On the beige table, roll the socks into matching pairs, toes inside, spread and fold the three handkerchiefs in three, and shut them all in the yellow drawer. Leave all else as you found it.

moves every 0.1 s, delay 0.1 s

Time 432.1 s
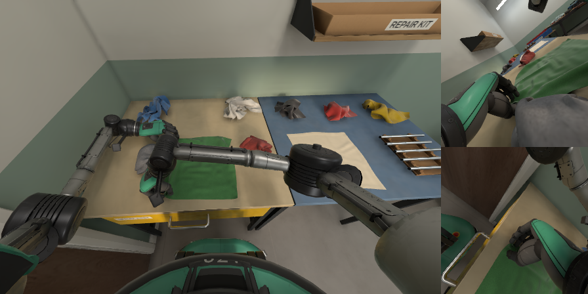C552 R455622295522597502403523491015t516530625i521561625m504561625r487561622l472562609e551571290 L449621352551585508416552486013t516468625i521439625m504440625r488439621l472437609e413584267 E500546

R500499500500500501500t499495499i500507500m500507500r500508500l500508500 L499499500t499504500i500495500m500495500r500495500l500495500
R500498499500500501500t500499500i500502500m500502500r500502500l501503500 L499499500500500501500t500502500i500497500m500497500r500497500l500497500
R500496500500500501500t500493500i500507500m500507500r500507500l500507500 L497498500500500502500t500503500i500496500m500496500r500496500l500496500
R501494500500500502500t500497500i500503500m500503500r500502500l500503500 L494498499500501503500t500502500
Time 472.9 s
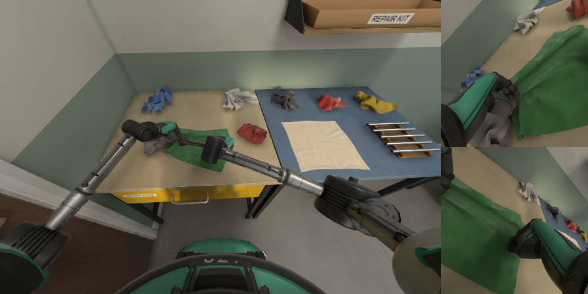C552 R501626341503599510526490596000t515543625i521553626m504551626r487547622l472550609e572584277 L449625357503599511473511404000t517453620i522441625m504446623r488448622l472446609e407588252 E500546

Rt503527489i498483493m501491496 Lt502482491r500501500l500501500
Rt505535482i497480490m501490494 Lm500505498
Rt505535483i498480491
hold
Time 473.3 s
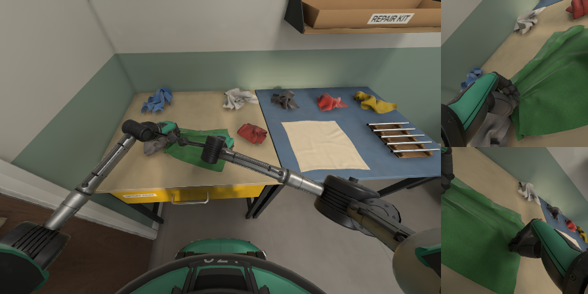C552 R501626341503599510526490596000t513545625i520550626m504548626r488547622l472549609e572584277 L449625357503599511473511404000t516453620i522441625m505447624r488448622l472446609e407588252 E500546

Lt502481491
hold
R500498501501500500500 L500499500500500500500
R501493501 L500495501i498519493
R501489502502499500500 L500490502501499499500t502481490m500506498r500501500l500501500
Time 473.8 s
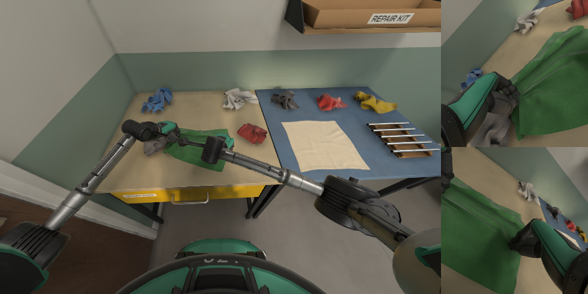C552 R501626341503599511526489596000t513547624i521551626m503549625r488547622l472549609e572584277 L449625357503599511473511404000t516452621i522440626m504447624r488448622l472447609e407588252 E500546

R501487502502499499500 L500486502502499499500
R500487502502499499500 L500486501502499500500i498520492
R500486502502500500500 L500487502502499500500m501506497r500501500l500501500
R501487503502500500500t502496500i500499500m501501500r500504500l500503500 L500487502502499499500t503480489
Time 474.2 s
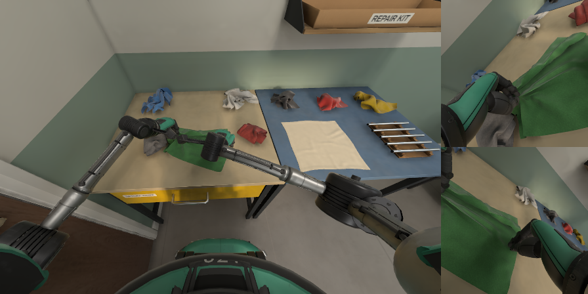C552 R501621342504599513525486596000t513547624i521551626m503549625r488547622l472549609e572583278 L449620358503599513474513404000t516453621i521440626m504448624r488449622l472447609e406588252 E500546

R501487503502500499500 L500487502502499499500m501506497
R501487502502499499500 L500487502502499500500
R500487501t501503499i499498499 L500487502502499500500
R501491501501500500500t501505498i500497499m500500499e502495504 L501490501
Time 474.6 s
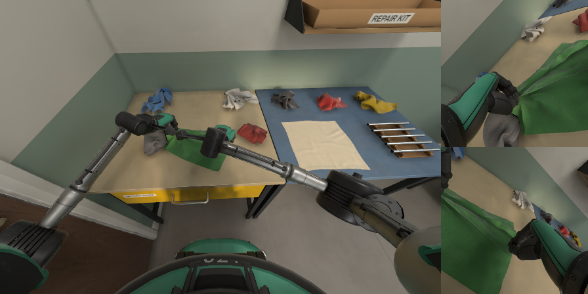C552 R502615343504599516524483596000t514542625i521551626m504550625r488551622l472552609e573582279 L449615359504599516475516404000t516453621i521440626m504448624r488450622l472448609e406587252 E500546

Rt501503499i500499500
Rt501503499
R500500500
Rt501504499m500499500
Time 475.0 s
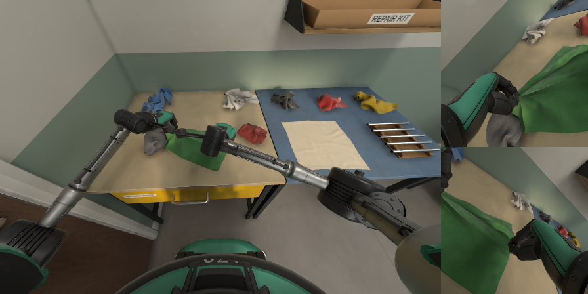C552 R502614343504599517524483596000t514542624i522552626m504550625r488551622l472552609e573581280 L450613359504599517476517404000t516453621i521440626m504448624r488450622l472448609e406587253 E500546

Ri500498499
hold
Rt500503499
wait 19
R499500500
R497500499498500500500t500502499i500499500m500500499r500501500l500501500
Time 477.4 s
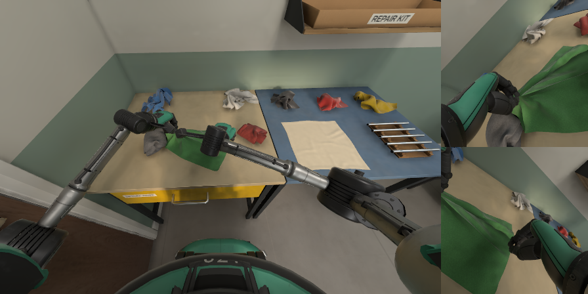C552 R502614343504599517524483596000t514543624i522552626m504550625r488551622l472552609e573581280 L450613359504599516476517404000t516453621i521440626m504448624r488450622l472448609e406587253 E500546

R496500499t500495499i500505500m500505500r500505500l500506500
R496500499498500501500t500496500i500503500m500503500r500503500l500504500
R496502499497499501500t500491500i500510501m500508501r500508500l500507500
R497502499t500496501i499503500m500503501r500503500l500503500
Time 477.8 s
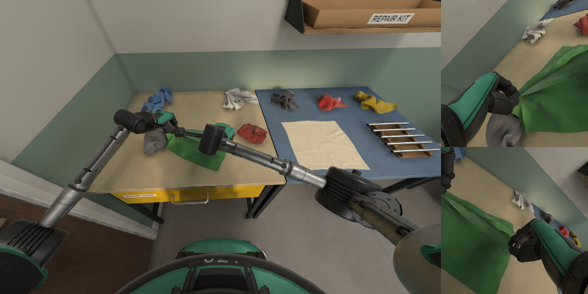C552 R500614343504599514524485596000t514540624i522554626m504553625r488554622l472556609e572581280 L450613359504599516476517404000t516453621i521440626m504448624r488450622l472448609e406587253 E500546

R497502499498500500500t500492500i499507499m500508500r500508500l500507500
R497503499498501501500t500498500i499501499m500502500r500502500l500503500
R497504499497500501500t501494500i500506500m500507500r500507500l501507500
R498504499497500501500t501498500i500501500m500502500r500502500l501502500
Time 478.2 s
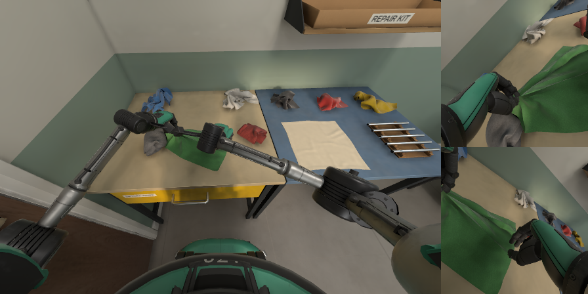C552 R499615343503599511524489596013t514533624i521561625m504560625r488561622l472563609e570581280 L450613359504599516476517404000t516453621i521440626m504448624r488450622l472448609e406587253 E500546

R498503499t501493500i500506500m500508500r500507500l500507500
R499504500498500500500t500498500i500501500m500502500r500502500l500502500
R499505500498500500500t500493500i500507500m500507500r500506500l500507500
R499505500497500501500t500498500i500502500m500501500r500502500l500502500
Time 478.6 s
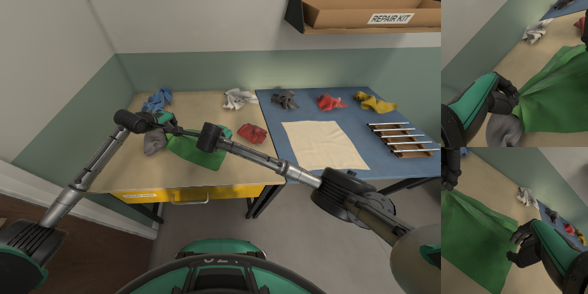C552 R498617342502600507524492597023t515528624i521566626m504566625r487567622l472569609e569582280 L450613359504599516476517404000t516453621i521440626m504448624r488450622l472448609e406587253 E500546

R499505500t500493500i500507500m500507500r500507500l500507500
R500505500498500501500t500492500i500508500m500508500r500508500l500507500
R500507500498500500500m500507500
R500508500
